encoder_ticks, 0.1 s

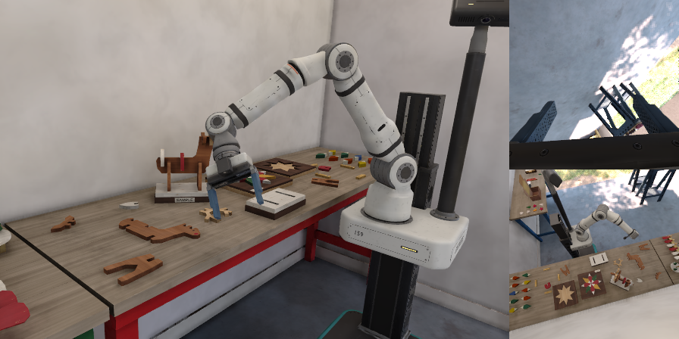R joints 33 33 93 49 67 101, 614 -181 170, 35 60 -72, -43 79 44, 102. Torso joints 434. Base. Camera 1272 357 490, -77 -58 -26, -61 79 5
2429,2424,3110,2606,2805,3197,102,434,0,0,2048

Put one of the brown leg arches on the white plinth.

2422,2474,3032,2548,2720,3293,98,434,0,0,2048
